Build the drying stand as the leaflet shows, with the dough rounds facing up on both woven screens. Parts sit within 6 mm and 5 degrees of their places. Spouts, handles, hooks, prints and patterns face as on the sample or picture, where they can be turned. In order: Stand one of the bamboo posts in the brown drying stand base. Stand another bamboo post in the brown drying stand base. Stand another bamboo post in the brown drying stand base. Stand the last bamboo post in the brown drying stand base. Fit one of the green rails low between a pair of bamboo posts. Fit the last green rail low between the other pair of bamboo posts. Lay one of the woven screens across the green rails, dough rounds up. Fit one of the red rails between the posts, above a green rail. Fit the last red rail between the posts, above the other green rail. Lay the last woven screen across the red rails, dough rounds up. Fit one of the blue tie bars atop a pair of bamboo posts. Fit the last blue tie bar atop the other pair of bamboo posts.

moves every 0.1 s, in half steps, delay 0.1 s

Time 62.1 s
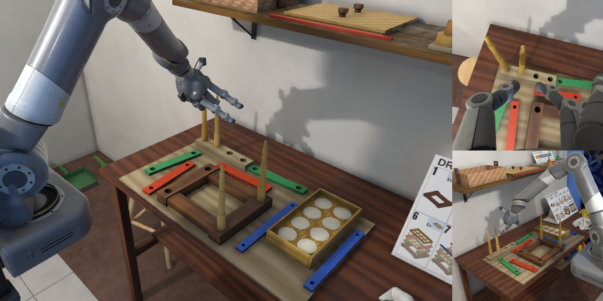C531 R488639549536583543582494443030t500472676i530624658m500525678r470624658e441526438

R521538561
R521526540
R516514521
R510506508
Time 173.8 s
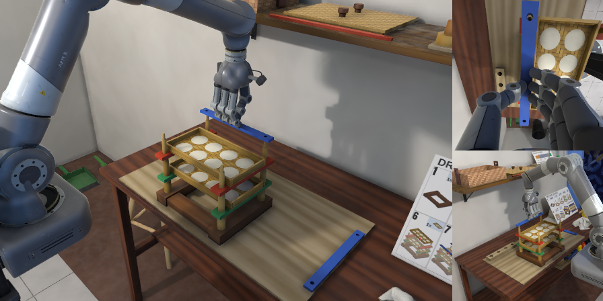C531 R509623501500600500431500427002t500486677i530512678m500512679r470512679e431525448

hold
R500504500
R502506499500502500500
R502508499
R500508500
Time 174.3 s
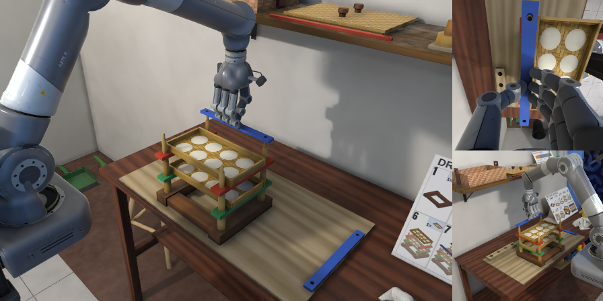C531 R510624501500600500431500428002t500486677i530512678m500512679r470512679e431525448

R500510500
R500512500
R500510500
hold
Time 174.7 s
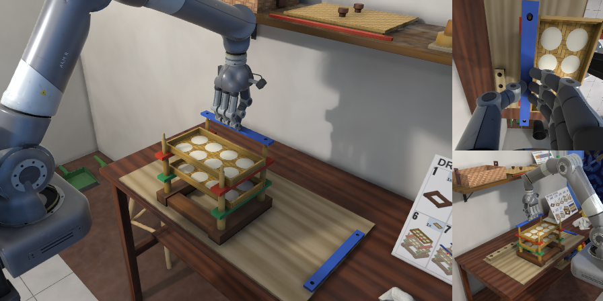C531 R510626501500600500431500428002t500486677i530512678m500512679r470512679e432526448

hold
hold
R500512500
R500524500
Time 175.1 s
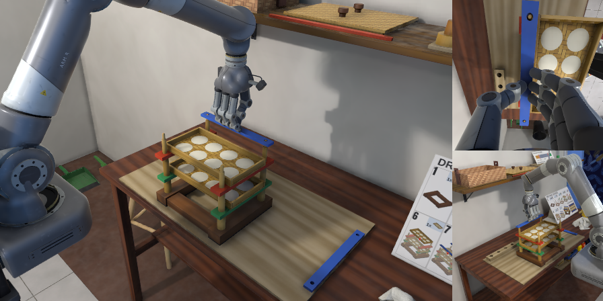C531 R510627501500600500431500428002t500486677i530512678m500512679r470512679e432526449

R500530500
R499528498
R499528498
R500530500
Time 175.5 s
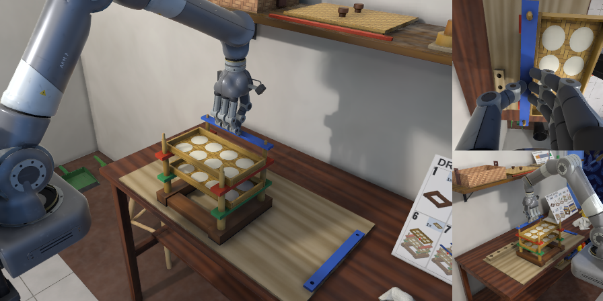C531 R510629501501600501431501428002t500486677i530512678m500512678r470512679e432526449

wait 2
R500520500t500515493i500493497m500493497r500492497
R500508500t500507496i500498498m500498498r500497498
R500504500t500498498i500504499m500504499r500504499
R499500498t500494500i500505500m500505500r500506500
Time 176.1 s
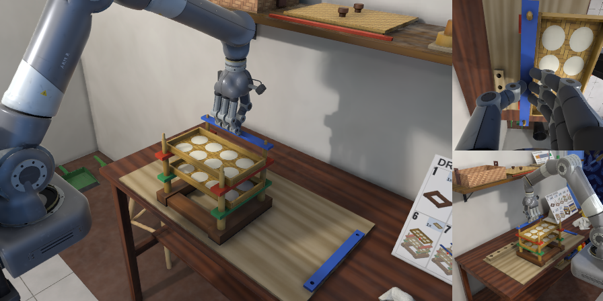C531 R510629501500600501431501428003t500486676i530512678m500512678r470512678e432526449

R499492498t500493500i500506500m500506500r500506500
R500486500i500504501m500504501
R500490500t500497500i500501500m500502500r500501500
hold
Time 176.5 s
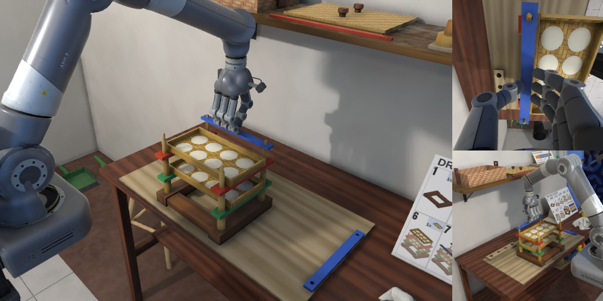C531 R510628501500600500431500428014t500480676i530518678m500518678r470518678e432526449

Rt500501500
hold
R500496500
R503480497
R510462491500498500500
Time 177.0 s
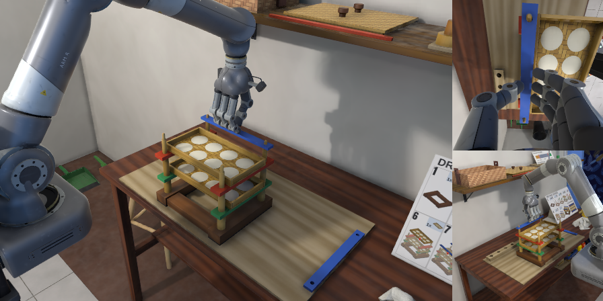C531 R510627501500600500431500428014t500480676i530518678m500518678r470518678e432526449

R524462475500496500500
R537472461500492500500
R552488447500484500500
R561502436498474501500e535506478
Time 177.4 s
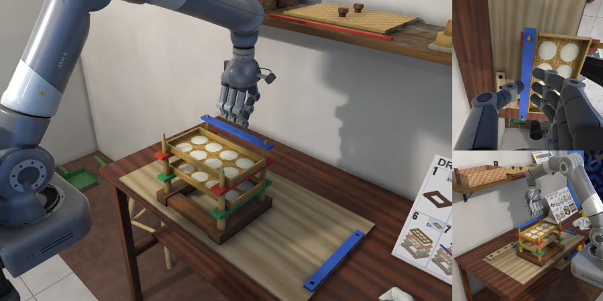C531 R516619494500600500435501424014t500481676i530518678m500518678r470518678e433525446

R567510428498468501500
R569514425500464500500
R569514425502464499500
R568512423500464500500
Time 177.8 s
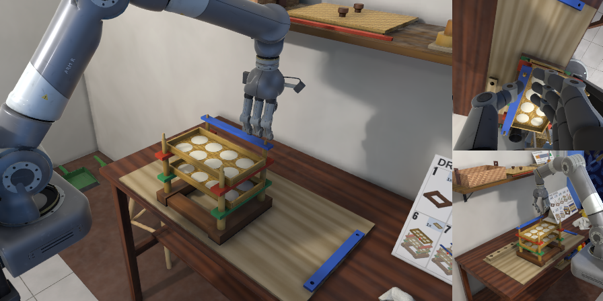C531 R531622478500600500456500410014t500481676i530518678m500518678r470518678e441527442

R570512423499464498500
R569514425499464498500
R566516428500464500500
R564522431500464500500
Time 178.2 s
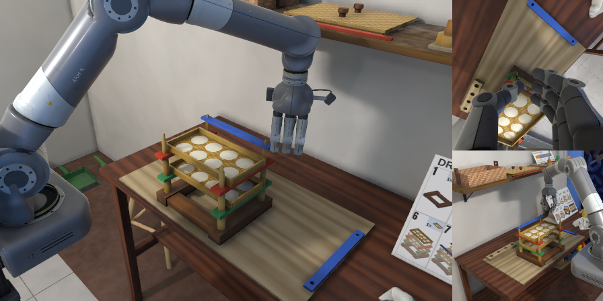C531 R546625461500600500482500402014t500481676i530518678m500518678r470518678e452532436

R563530435499464498500
R558538441499464498500
R554546446500464500500
R550554447500466500500
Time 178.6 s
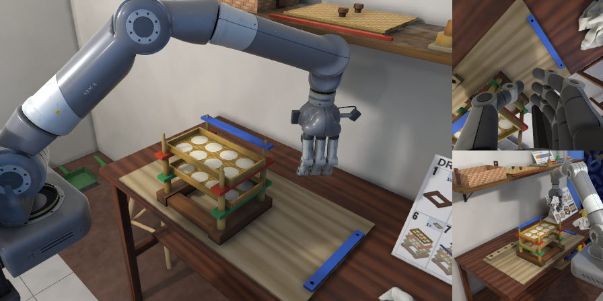C531 R559632447500600500511500401014t500481676i530518678m500518678r470518678e463541431

R545564453501466498500
R541570460501464498500
R538578465499464498500e542550472
R537586467499464498500
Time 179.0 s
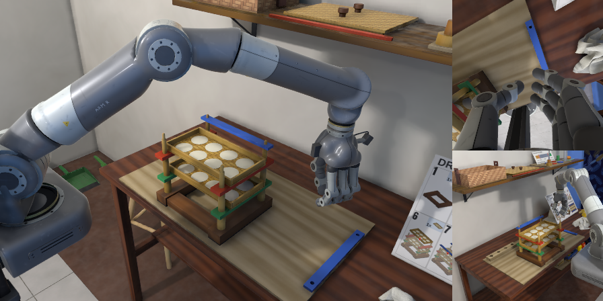C531 R569647437499600500537500407014t500481676i530518678m500518678r470518678e473551425

R533590468501464498500
R531592471499466498500
R531590475499466498500
R529586478502468499500
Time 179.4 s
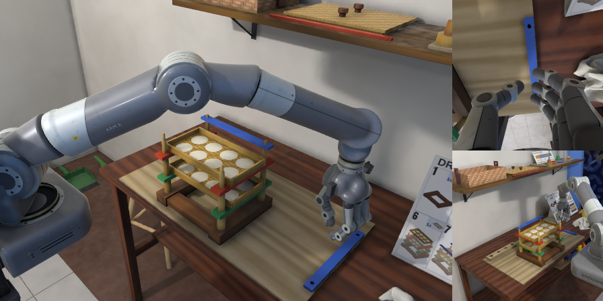C531 R577667430500600500561500421014t500481676i530518678m500518678r470518678e482565420

R518570483502480499500
R508552492499492498500
R502528501
R501510502499498498500
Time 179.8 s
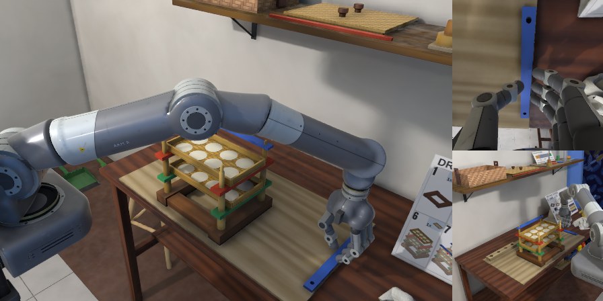C531 R580681427499600500571501430014t500481676i530518678m500518678r470518678e488578417

hold
hold
hold
hold
R500510500
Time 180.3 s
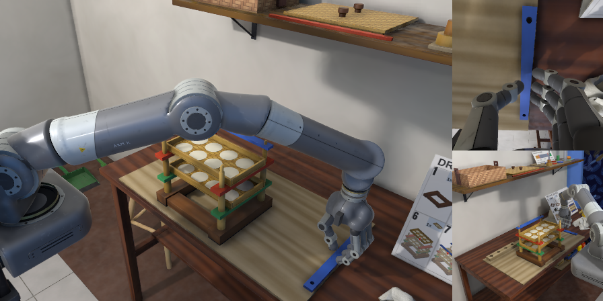C531 R580682427500600500572500430014t500481676i530518678m500518678r470518678e488578418

R500520500
R501524502
R501520502
R500510500
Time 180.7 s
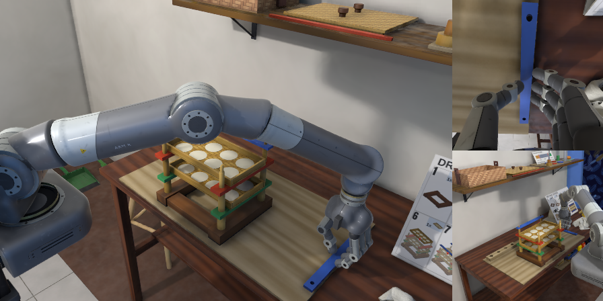C531 R580685427500600500572500430014t500481676i530518678m500518678r470518678e488581418

hold
R500500500
Rt500504500i500496500m500496500r500495500
hold
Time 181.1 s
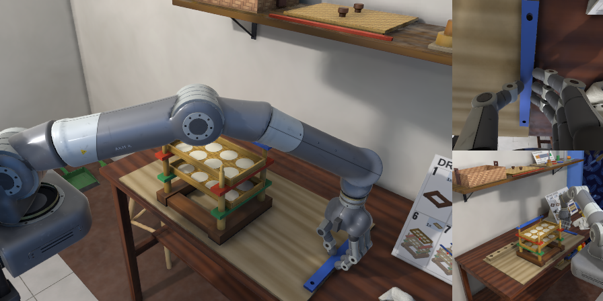C531 R580687427500600500572500430014t500481676i530517678m500518678r470517678e489581418

Rt500504500i500496500m500496500r500495500
Rt500505500i500495500m500496500r500495500
Rt500505500m500496500r500495500
Rt500505500i500495500m500496500r500494500
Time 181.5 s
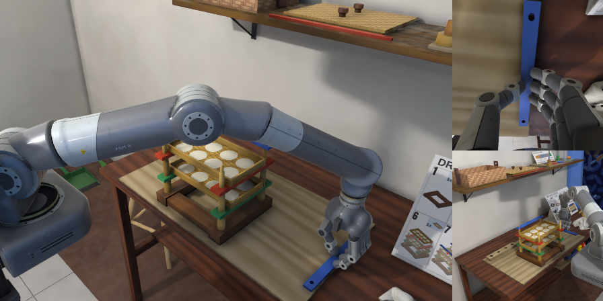C531 R580687427500600500572500430005t500485676i530513678m500513678r470512678e489581418

Rt500500499i500499500m500495500
Rt500504499i500498499m500499500r500497499
Rt500510496i500495498m500496498r500495497
Rt500516493i500493497m500494497r500493496
Rt500517492i500492496m500493496r500491496
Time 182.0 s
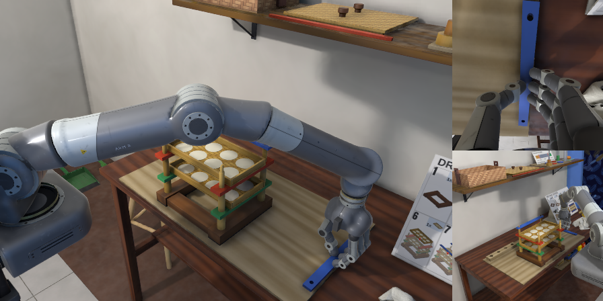C531 R580686427500600500572500430003t500485676i530512678m500511678r470511679e489581418

Rr500491496
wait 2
R500492500
R500480500
R500462500
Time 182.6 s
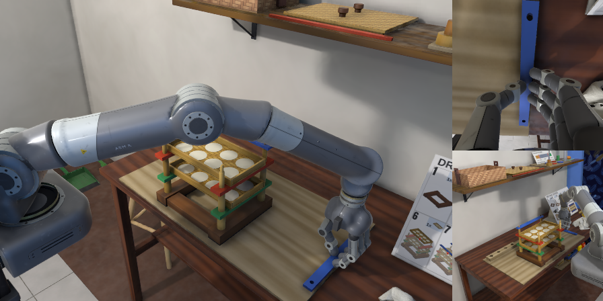C531 R580685427500600500572500430003t500485676i530512678m500512678r470511679e488581418

R500452500
R500462500
R500480500
hold
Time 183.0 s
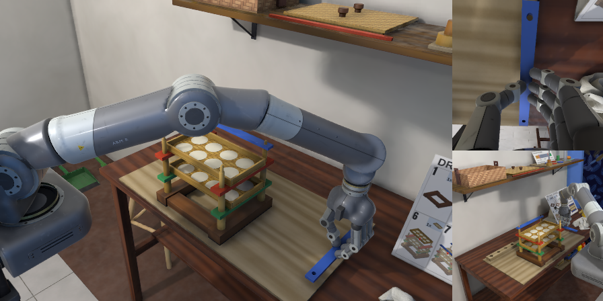C531 R580677427500600500572500430003t500485676i530512678m500512678r470511679e487576418

hold
hold
R494472500500502500500
R484442500
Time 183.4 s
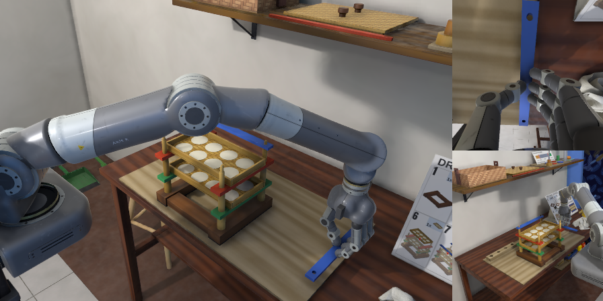C531 R580676427500600500572500430003t500485676i530512678m500512678r470511679e487576418

R466420505500508500500
R449416510500518500500
R435420513500526500500
R426426516501532502500e439408504
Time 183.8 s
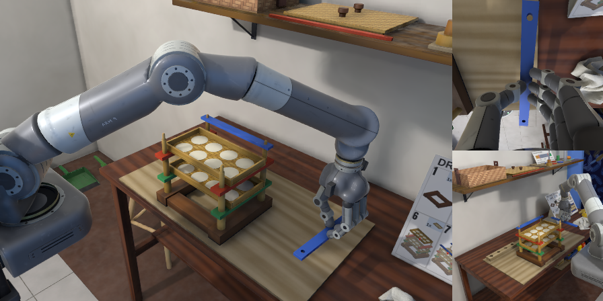C531 R572659428501600500564500424003t500485676i530512678m500512678r470511679e480560419

R422430519501534502500
R422432519499536502500
R419434522499536502500
R419434522501536502500
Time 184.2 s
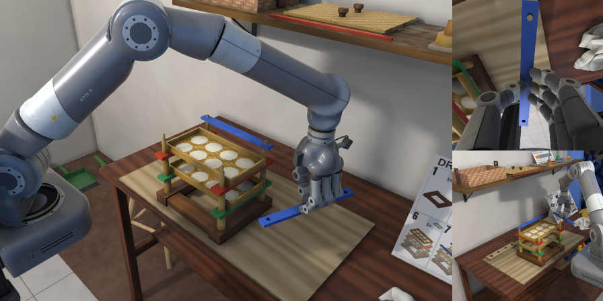C531 R554644432501600500542500409003t500485676i530512678m500512678r470511679e465540421

R420432520501536502500
R422432519499536502500
R421434521499536504500
R421434521501536504500
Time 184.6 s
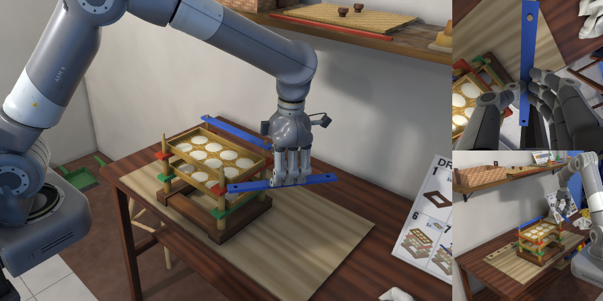C531 R537629437501600500515500401003t500485676i530512678m500512678r470511679e447526423

R422436519501536502500
R421440521499536502500
R420452528499536502500
R422464534501536502500
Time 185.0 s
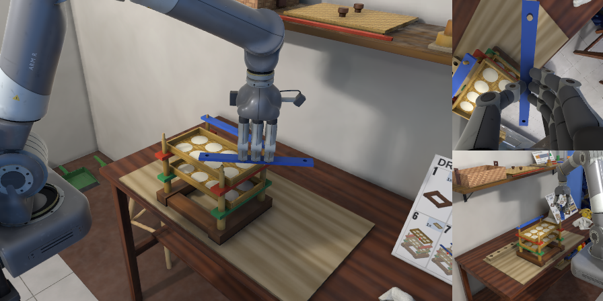C531 R519616442501600500488501401003t500485676i530512678m500512678r470511679e429516422

R421478538501536502500
R420492542499536502500
R420506551499534502500
R422516554501534502500
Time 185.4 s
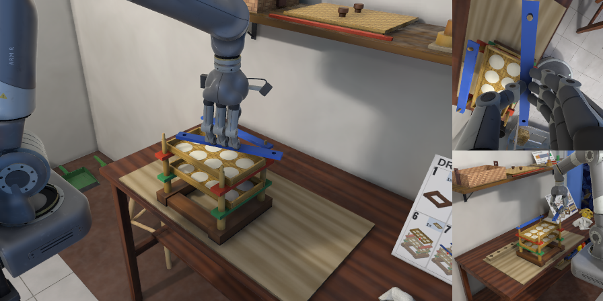C531 R501612451501600500461500408003t500485676i530512678m500512678r470511679e415512418

R420524555501536502500
R422528554501534502500
R435526549500528500500
R450522538500524500500
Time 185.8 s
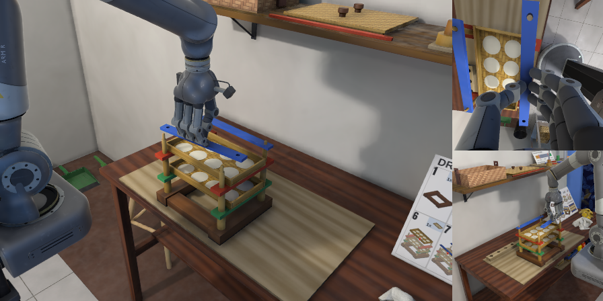C531 R484618463500600500438500421003t500485676i530512678m500512678r470511679e406510416

R469520523501514502500
R486522510501506502500
R495516504
R499508502
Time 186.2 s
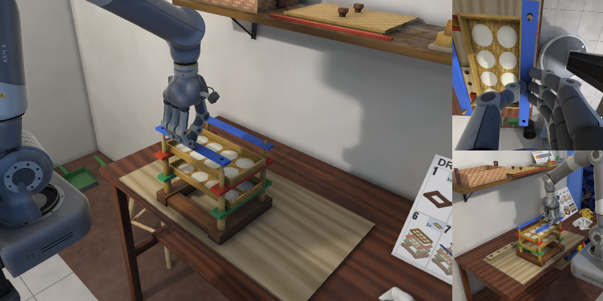C531 R478622468500600500431500428003t500485676i530512678m500512678r470511679e405510417

R500502500
hold
hold
hold
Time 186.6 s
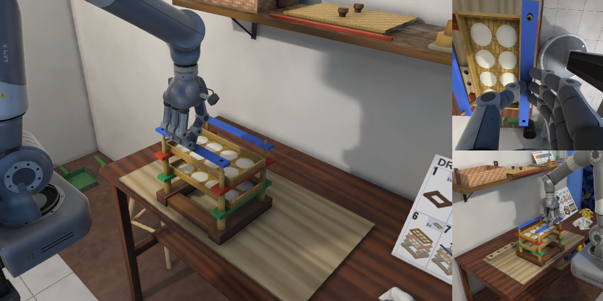C531 R478623468500600500431500427003t500485676i530512678m500512678r470511679e406510417

R502502499
R502504499
R502506499
R500508500
R500510500
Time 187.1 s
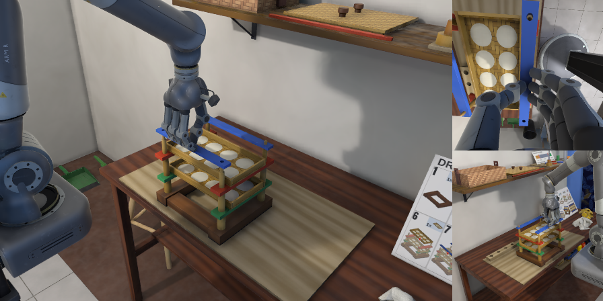C531 R479624468500600500431500427003t500485676i530512678m500512678r470511679e406510417

R500512500
hold
hold
hold
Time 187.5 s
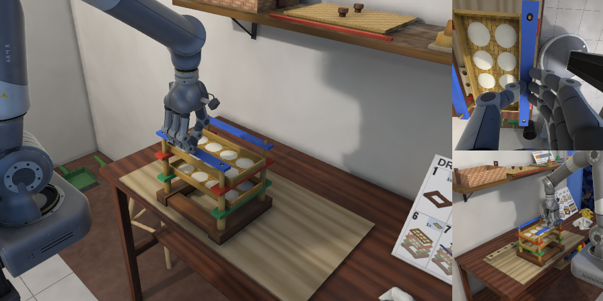C531 R479626468500600500431500427003t500485676i530512678m500512678r470511679e407511418

R499514498
R499526498
R499530498
R497530497
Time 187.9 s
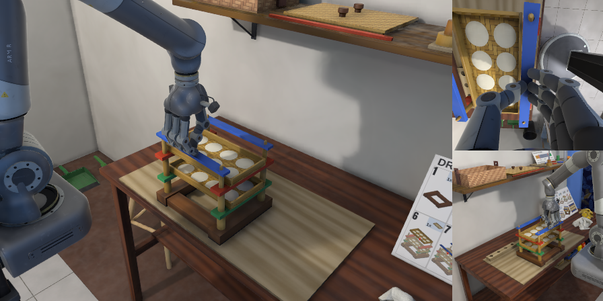C531 R479628468500600500431500427000t500487675i530506676m500508676r470513679e408511419

R497528497
hold
R498528499
R498528499496500499500
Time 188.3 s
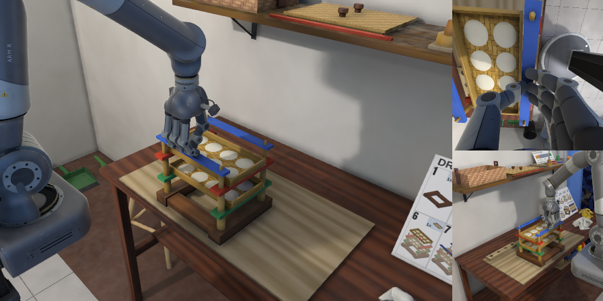C531 R479630468500600502431501427000t500487675i530504675m500508676r470514678e409511419

hold
hold
R497518497t500512495i500501501m500498500r500490497
R497508497t500505498i500506502m500503501r500495499
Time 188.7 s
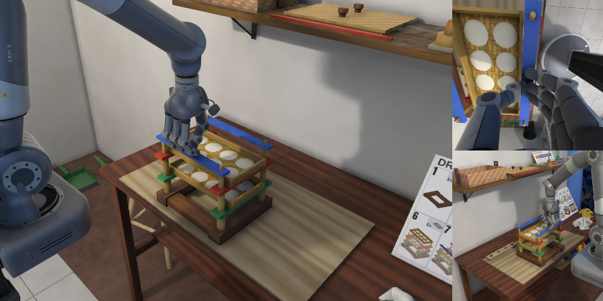C531 R479629468500600501432501427000t500487675i530504675m500508676r470514678e409511419

R498504499t500496500i500511503m500508502r500502500
R499502498t500493501i500512503m500510502r500504500
R499494498t500492501i500512503m500510503r500505500
R499490498t500494501i500511503m500509503
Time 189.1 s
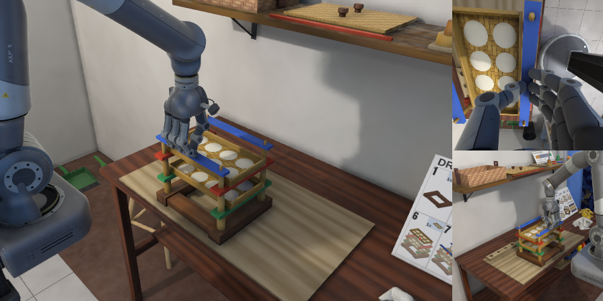C531 R478629468500600500432500427006t500484675i530512677m500513677r470515678e408511419

R500492500t500497500i500506501m500504501r500501500
Ri500501500m500500499
Ri500498499m500498499
hold
R500494500
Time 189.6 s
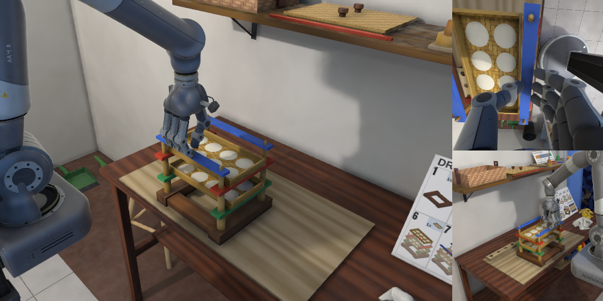C531 R478628468500600500431500427015t500480676i530519678m500518678r470518678e407511419

R501474498501500498500
R506450490505500495500t500495500i500504500m500505500r500505500
R515434473511500487500t500487500i500513500m500513500r500513500
R526430460517500477500t500479500i500519500m500519500r500518500
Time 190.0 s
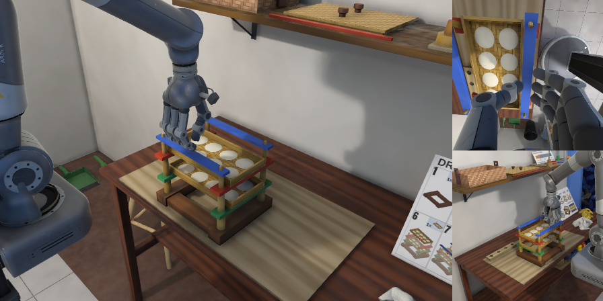C531 R480620466504600502432504427018t500478676i530520678m500519678r470519678e404510415

R533432454518500474500t500474500i500520500m500525500r500520500
R534438456518500474500t500472500i500524500m500528500r500523500
R525452468513500480500i500521500r500522500
R514466484508500485500e462506481
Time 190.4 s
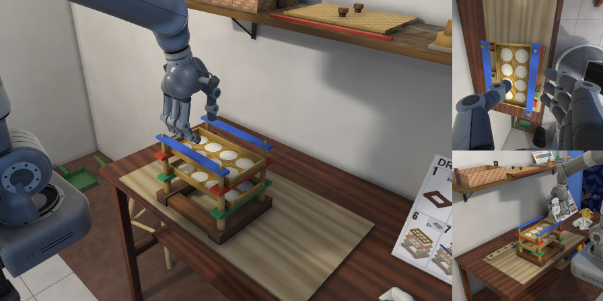C531 R487606457523596516435527429073t500451676i530544678m500547678r470543678e389510403

R507482494506500492500
R501494498503500497500
R502498499
hold
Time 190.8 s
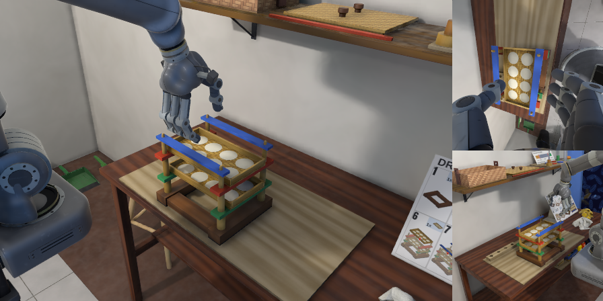C531 R488602455528594520436533430089t500443676i530555678m500555678r470555678e383511400

hold
R500500500
hold
hold
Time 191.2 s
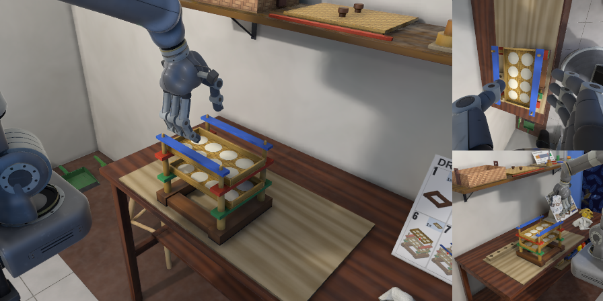C531 R488602455528594519436533430089t500443676i530555678m500555678r470555678e383511400

hold
hold
hold
hold
